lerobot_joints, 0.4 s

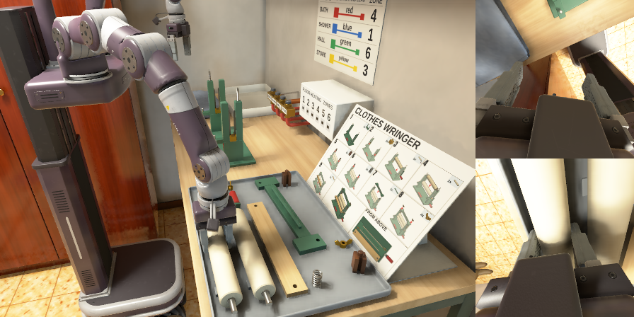R joints 54 81 12 54 0 33 -145, 350 -582 31, 0 1 -100, 100 3 0, 48. L joints 2 8 10 129 0 33 -36, 346 198 349, 1 0 -100, -56 -83 -1, 94. Torso joints 880. Base. Camera 291 -1189 592, 17 86 -47, 98 -21 -3
{"right_j1.pos": 53.6, "right_j2.pos": 81.0, "right_j3.pos": 12.4, "right_j4.pos": 53.9, "right_j5.pos": 0.1, "right_j6.pos": 33.1, "right_j7.pos": -145.2, "right_grip.pos": 51, "left_j1.pos": 2.2, "left_j2.pos": 8.5, "left_j3.pos": 9.7, "left_j4.pos": 128.7, "left_j5.pos": -0.2, "left_j6.pos": 32.7, "left_j7.pos": -36.3, "left_grip.pos": 100, "t1.pos": 880.3, "forward.pos": 0.0, "left.pos": 0.0, "turn_left.pos": 0.0}

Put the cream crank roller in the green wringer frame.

{"right_j1.pos": 53.5, "right_j2.pos": 70.2, "right_j3.pos": 14.7, "right_j4.pos": 62.3, "right_j5.pos": -0.2, "right_j6.pos": 32.8, "right_j7.pos": -145.0, "right_grip.pos": 40, "left_j1.pos": 2.5, "left_j2.pos": 8.3, "left_j3.pos": 9.8, "left_j4.pos": 128.9, "left_j5.pos": -0.1, "left_j6.pos": 32.5, "left_j7.pos": -36.7, "left_grip.pos": 100, "t1.pos": 880.6, "forward.pos": 0.1, "left.pos": 0.0, "turn_left.pos": 0.0}
